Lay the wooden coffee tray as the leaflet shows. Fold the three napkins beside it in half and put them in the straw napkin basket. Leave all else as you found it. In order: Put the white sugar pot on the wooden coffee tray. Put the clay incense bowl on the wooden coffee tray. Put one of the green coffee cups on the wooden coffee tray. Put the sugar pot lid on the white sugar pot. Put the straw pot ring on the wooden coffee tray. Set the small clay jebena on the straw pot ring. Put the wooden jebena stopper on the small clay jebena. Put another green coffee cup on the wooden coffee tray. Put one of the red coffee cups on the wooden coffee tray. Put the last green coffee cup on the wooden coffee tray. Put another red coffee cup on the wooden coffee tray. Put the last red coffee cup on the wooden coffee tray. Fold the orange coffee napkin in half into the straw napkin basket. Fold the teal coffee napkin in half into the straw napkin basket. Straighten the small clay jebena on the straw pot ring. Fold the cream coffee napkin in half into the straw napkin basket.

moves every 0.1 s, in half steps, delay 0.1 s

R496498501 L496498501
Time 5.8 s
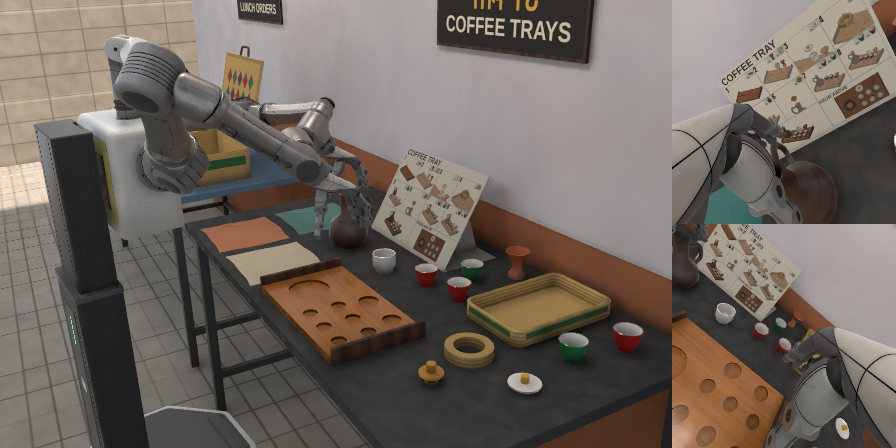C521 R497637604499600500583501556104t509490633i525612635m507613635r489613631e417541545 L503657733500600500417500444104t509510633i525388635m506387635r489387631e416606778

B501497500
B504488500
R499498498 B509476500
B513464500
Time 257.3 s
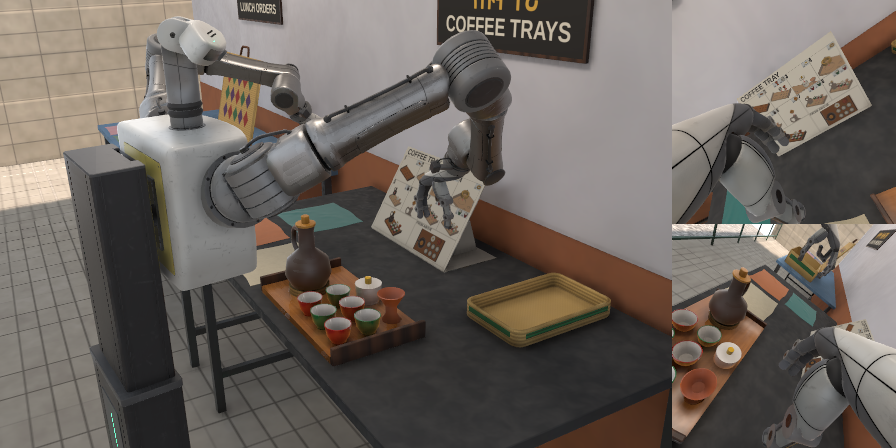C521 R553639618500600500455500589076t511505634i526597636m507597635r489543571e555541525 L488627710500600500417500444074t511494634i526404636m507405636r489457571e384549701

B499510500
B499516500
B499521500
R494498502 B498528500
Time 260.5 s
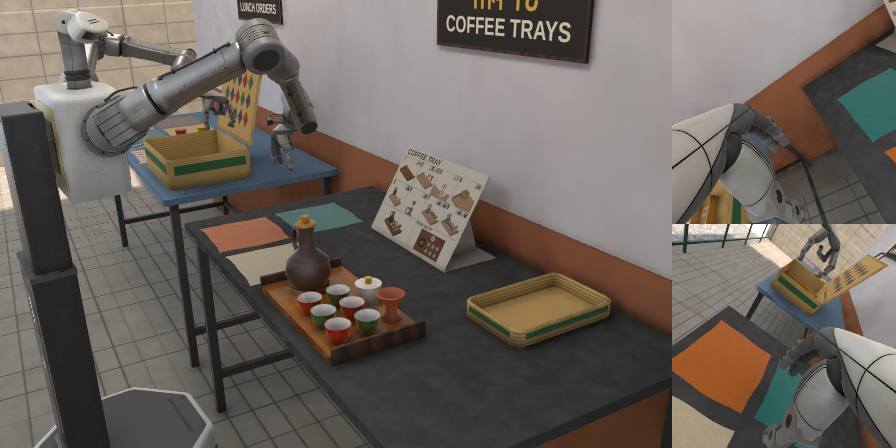C521 R452639752500600500456500590076t511505634i526597636m507597635r489543571e453541657 L387627844500600500417500445074t511494634i526404636m507405636r489457571e284549834

B499516500
B499510500
hold
hold
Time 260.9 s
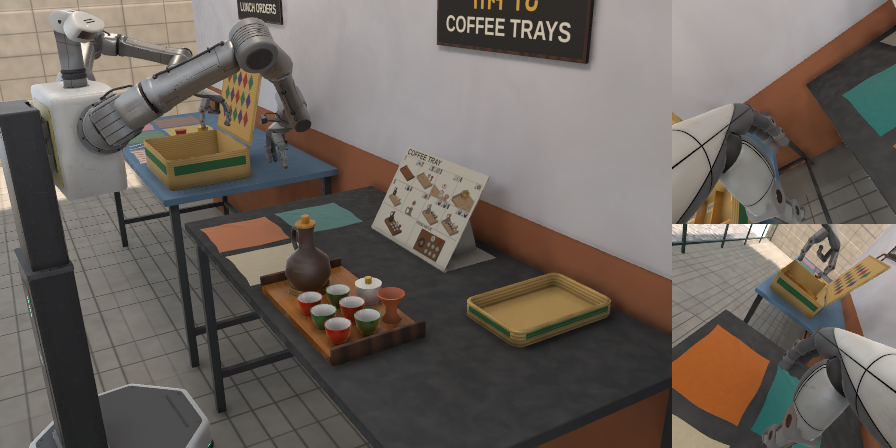C521 R448639756500600500456500590076t511505634i526597636m507597635r489543571e448541663 L383627849500600500417500445074t511494634i526404636m507405636r489457571e279549840

hold
hold
L499500496497498499500
L502502493495494497500
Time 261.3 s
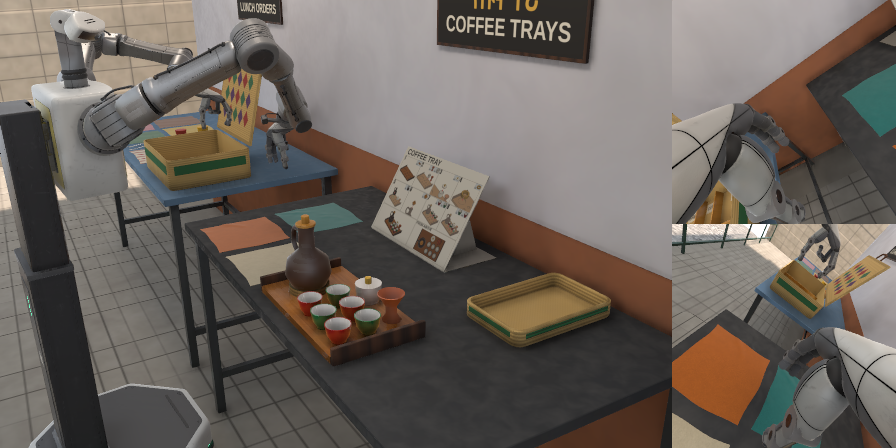C521 R448639756500600500456500590076t511505634i526597636m507597635r489543571e448541663 L384627848500600500417500444074t511494634i526404636m507405636r489457571e279549840

L506502487490490495500
L511504482485486494500
L513506477483480493500
L516508472478476492500
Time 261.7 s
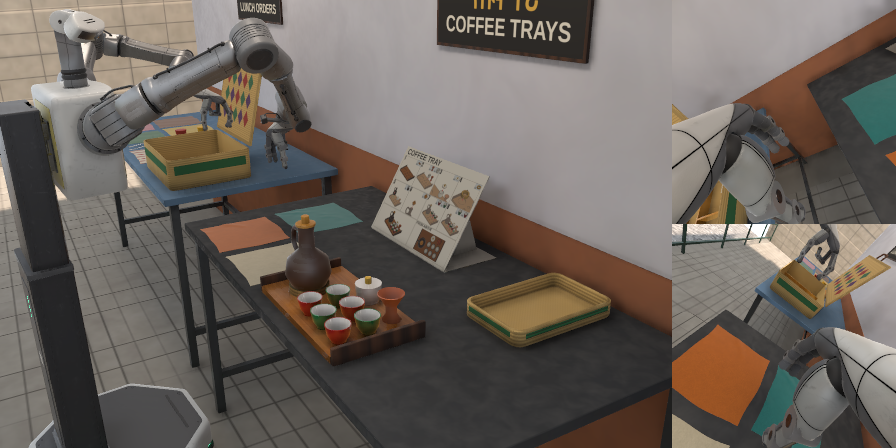C521 R448639756500600500456500590076t511505634i526597636m507597635r489543571e448541663 L385628846504600491422497438074t511494634i526404636m507405636r489457571e280549840

L517510469473472490500
L520510466471468489500
L523510463467464490500
L525512460463460489500
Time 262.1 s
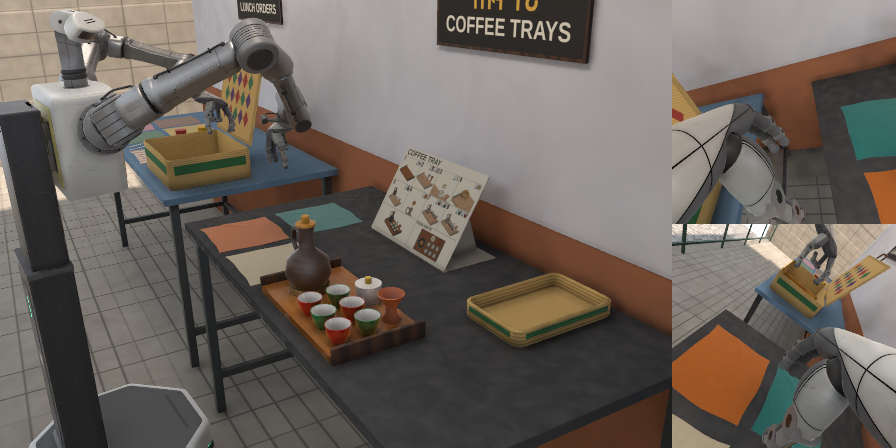C521 R448639756500600500456500590076t511505634i526597636m507597635r489543571e448541663 L390630839514595474437489424074t511494634i526404636m507405636r489457571e284550841

L528514459458456489500e534504506
L528516459456450489500
L528516457455446492500
L528518457452444495500
